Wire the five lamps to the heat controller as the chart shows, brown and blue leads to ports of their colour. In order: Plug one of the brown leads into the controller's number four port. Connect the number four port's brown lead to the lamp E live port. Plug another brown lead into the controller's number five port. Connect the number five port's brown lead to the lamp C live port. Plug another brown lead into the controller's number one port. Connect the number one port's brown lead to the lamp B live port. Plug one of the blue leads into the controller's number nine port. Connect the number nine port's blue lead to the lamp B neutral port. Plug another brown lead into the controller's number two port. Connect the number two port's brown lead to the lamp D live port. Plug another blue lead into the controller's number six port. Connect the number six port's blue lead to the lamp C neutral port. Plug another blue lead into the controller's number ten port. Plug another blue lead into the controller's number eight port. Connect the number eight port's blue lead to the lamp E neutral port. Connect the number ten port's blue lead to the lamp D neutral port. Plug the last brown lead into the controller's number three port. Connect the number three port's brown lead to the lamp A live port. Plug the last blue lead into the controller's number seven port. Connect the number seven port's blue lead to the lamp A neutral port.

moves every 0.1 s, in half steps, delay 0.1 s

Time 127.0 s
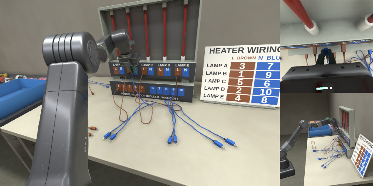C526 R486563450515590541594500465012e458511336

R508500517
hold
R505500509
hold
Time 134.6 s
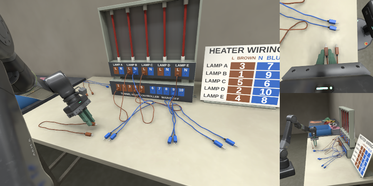C526 R434594376540591490475500403012e431492307

R521436546500448498500
R527450561502436500500
R533466572502432500500
R536478580502430498500
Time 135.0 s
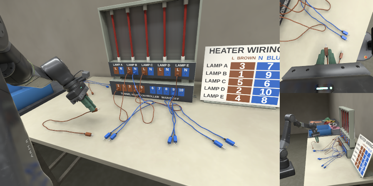C526 R438581386542591505513500401012e435489302

R536488586502428498500
R538494585502428500500
R538502583502430500500
R534510582502434500500
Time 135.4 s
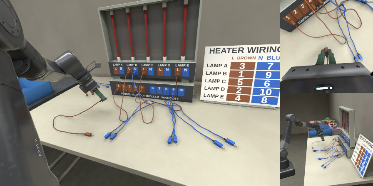C526 R446578405534590527563500422012e439489305

R531516576502442500500
R527518565502454500500
R521516548502470500500
R513514535500484502500
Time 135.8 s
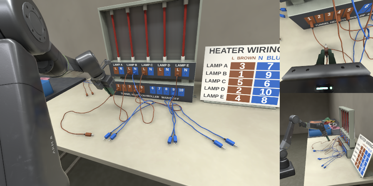C526 R454582423518590540591500459012e445494315

R507508521500492502500
R506506513
R505502505
R502502502500498500500
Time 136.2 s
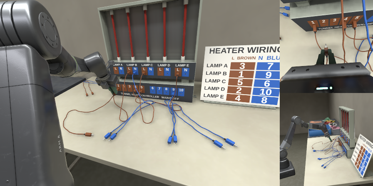C526 R456583428515590541593500464012e445496318

hold
R500498500
hold
hold
hold
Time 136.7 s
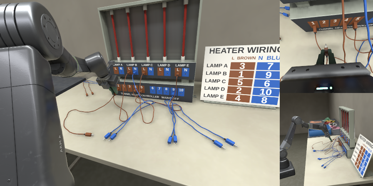C526 R456584428515590541594500465012e445497319

R509510521
R516522544
R519528550
R519522546500500500500
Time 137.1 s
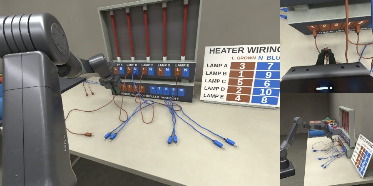C526 R458587435515590540594500465012e446500324

R518514544
R518510544
R515504536
R512498529
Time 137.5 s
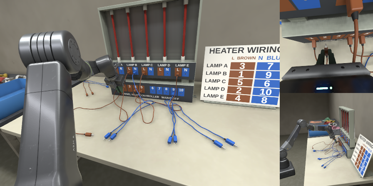C526 R462591445515590540594500465012e447508333

R509496521
R506498515
R505498509
R505498509
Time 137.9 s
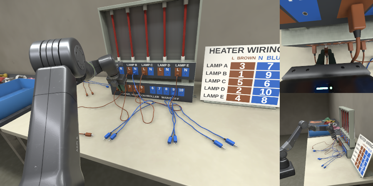C526 R463591449515591540594500465012e448513337

R503498510
hold
hold
R502498502
R499498494
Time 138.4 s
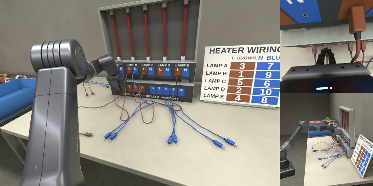C526 R463591449515591539594500465012e448514338

R493496479
R486492462
R483484450
R480478444
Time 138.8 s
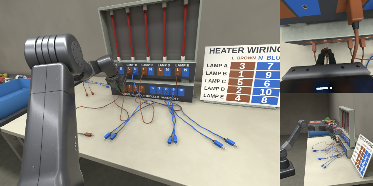C526 R462590446515590541594500465012e447509334

R482476444
R483478450
R486484462
R492488473
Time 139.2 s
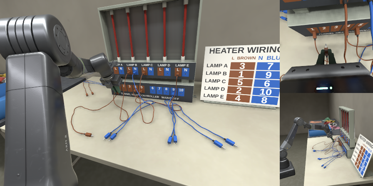C526 R458586434515590541594500465012e446500324

R495490482
R497494490
hold
R499498496
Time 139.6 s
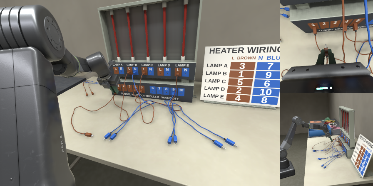C526 R456584430515590541594500465012e446498320

hold
hold
hold
R494494487498500500500
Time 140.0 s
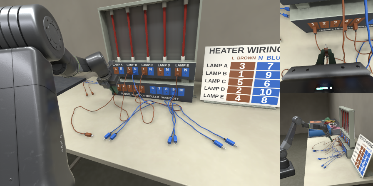C526 R456584430515590540594500465012e445497320

R486488470
R472480447498500500500
R458476433
R438476436496500503500
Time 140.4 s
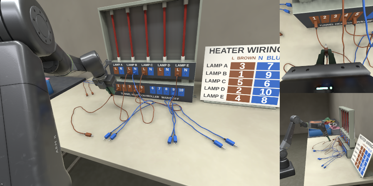C526 R452581422515591539594500465012e445494315

R424482448494500503500
R413502470494500503500
R407526487494500503500
R416554494494500503500
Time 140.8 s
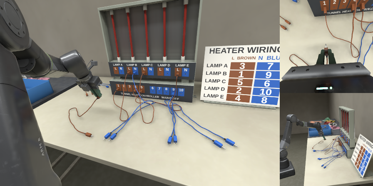C526 R434580412513592536594500465012e440490307

R434572491494500503500
R458576488
R474570486498500502500
R488552486
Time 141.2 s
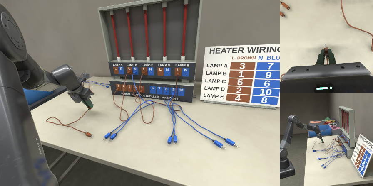C526 R421596411513594533594500465012e432495312

R494534487
R499518490
R501508492498500500515
R501508494498500500500
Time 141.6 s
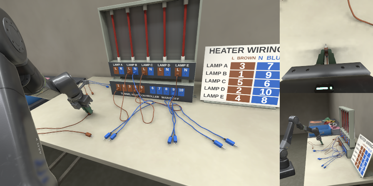C526 R419602409512594533594501465012e430497314

hold
hold
hold
R502496498
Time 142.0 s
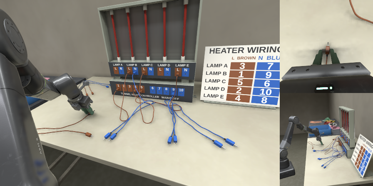C526 R419603408512594532594500465027e429497315

hold
hold
R504498499504508497500
R506496501510518497500
R506496501512520496500
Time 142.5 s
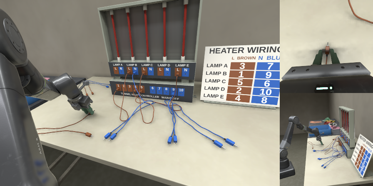C526 R419603408514593533593500462027e429497314

R506498501509516495500
R504500499506510497500
hold
hold
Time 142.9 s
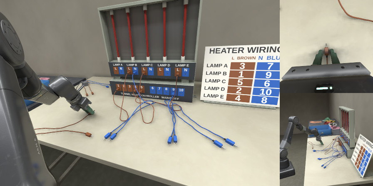C526 R420603409520591537587500451027e428497314

R502498498500500500473
hold
hold
hold
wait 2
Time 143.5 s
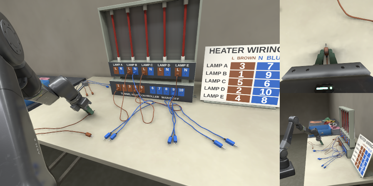C526 R420603409520591537587500451012e428497314

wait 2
R502488498
R502474498
R504454499500498500500
R508438503
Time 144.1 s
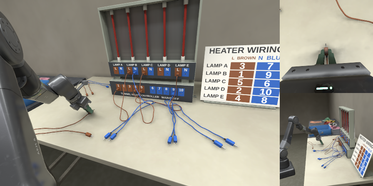C526 R421599409520591537587500451012e429495312

R525426507500496500500
R542422508500494500500
R566432509502492500500
R587450512502490498500
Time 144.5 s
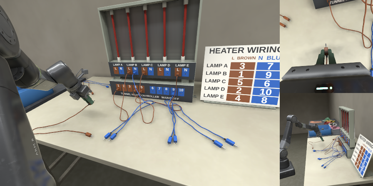C526 R426585410519591538589500454012e433492308

R596476521502490498500
R594496533502492500500
R577510548502492500500
R558516554502492500500
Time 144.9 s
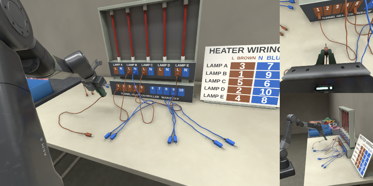C526 R445579415517590540592500461012e442490308

R539518547
R523514535
R511508523500498498500
R506504513
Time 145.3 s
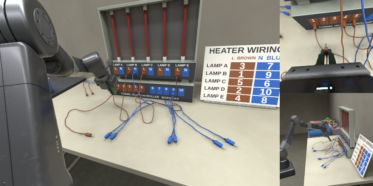C526 R455583426515590541593501464012e445495317

R503500508502500500500
R503500504
R502500500
hold
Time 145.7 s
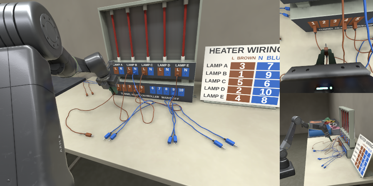C526 R456584429516590541594500465012e445497319

hold
hold
hold
R507512519
R516524540498500500500
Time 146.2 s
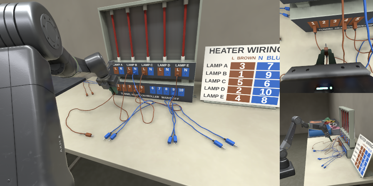C526 R456585430516590541594500465012e445498321

R519528548
R518522544
R518514540
R516508540
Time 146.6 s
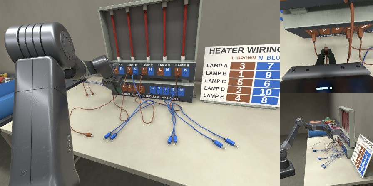C526 R460590441516590540594500465012e446506330

R513502535
R512498527
R509496521
R507498517
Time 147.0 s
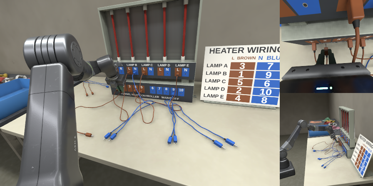C526 R463591447515590540594500465012e447510335

R506498515
R507498517
R509498521
R509500521
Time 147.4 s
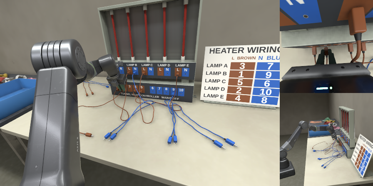C526 R464591450515591539593500465012e448514338

hold
R506500511
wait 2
R503498504
R500498498502500502500
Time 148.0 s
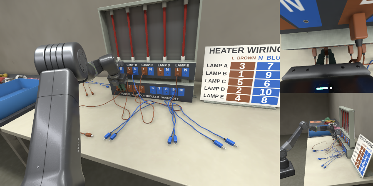C526 R464591451515591539594499465012e448516340

R500498498500500502500
hold
R502498498
hold
hold
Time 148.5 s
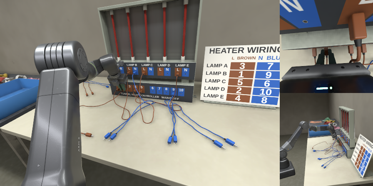C526 R464591451514591539594500465012e448515339

R502498498500500500515
hold
hold
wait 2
R500498498
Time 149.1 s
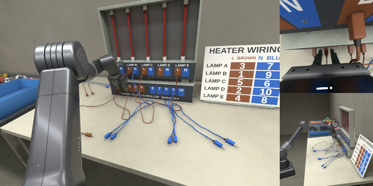C526 R464591451514591539594500465027e448515339

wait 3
R497492490
R493486481500502500500
R489474467500504500500
R483464454500510500500
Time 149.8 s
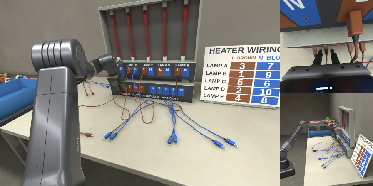C526 R464589449515591539593500464027e448513337

R477454437500522500500
R471450423500534500500
R467450412500550500500
R466456404498562500500
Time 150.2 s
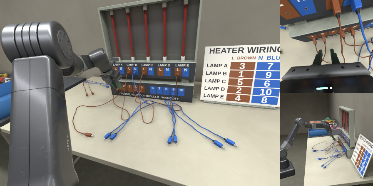C526 R458580436521591537586501449027e445502326

R463470398498568500500
R461482394500572500500
R460492391500572498500
R460500391498572500500
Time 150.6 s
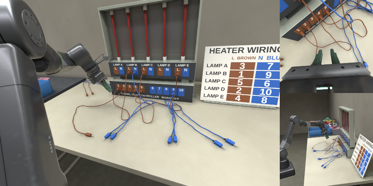C526 R450573414536591522551501414027e439494314

R460502391498572500500
R460502389498572500500
R460504391498570500500
R461508396498564500500
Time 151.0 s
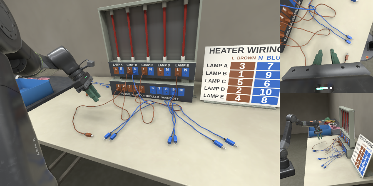C526 R441573390542591500499501400027e435490305

R467518412498552500500
R473524425498540500500
R480528446498526502500
R487526465498514502500
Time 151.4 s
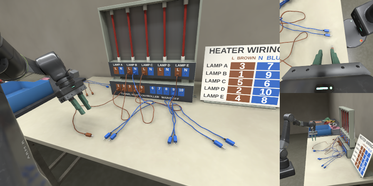C526 R434577370539590483459501409027e434487299

R493520479500508500500
R496514484500504500500
R499508490
R499504494
